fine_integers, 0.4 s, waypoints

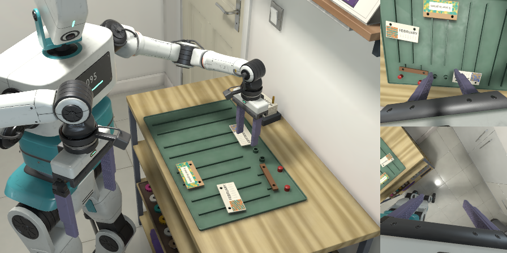R 372 -347 406, 0 0 -100, 0 -100 0, 128. L 479 371 100, 0 1 -100, -84 54 0, 68. Base. Camera 837 -898 1149, -32 72 -61, 91 41 0
37159,-34713,40572,31408,-5,4,12800,47922,37150,9979,-15066,27498,55,6809,0,0,0

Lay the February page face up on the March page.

37166,-34721,40539,31417,-8,2,12800,49307,25925,7228,-23290,21115,7,6809,6,-3,-4
